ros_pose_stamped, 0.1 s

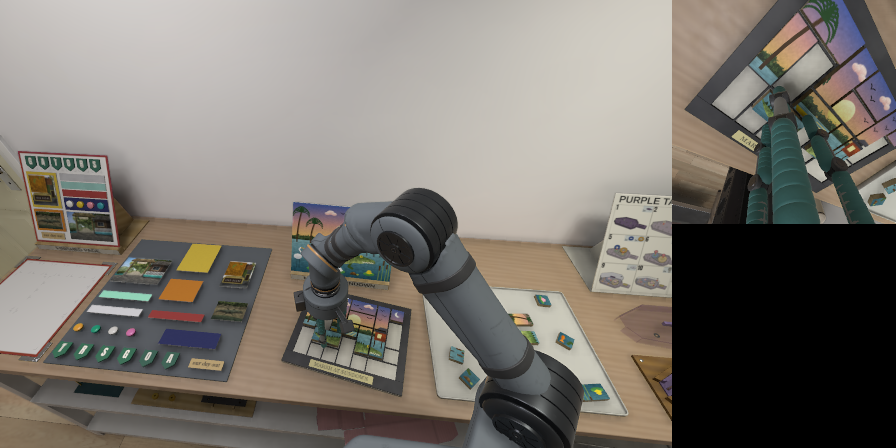R 412 245 36, 0 0 -100, 99 -16 0, 49. Base. Camera 23 178 776, 73 8 -67, 11 -99 0
pose: {position: {x: 0.4117, y: 0.2445, z: 0.0361}, orientation: {x: 0.763, y: 0.647, z: -0.001, w: 0.001}}
gripper: {position: 0.0493}
base: {forward: 0.0000, left: 0.0000, turn_left: 0.000}

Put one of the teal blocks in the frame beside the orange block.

pose: {position: {x: 0.4117, y: 0.2446, z: 0.0343}, orientation: {x: 0.763, y: 0.646, z: -0.001, w: 0.001}}
gripper: {position: 0.0595}
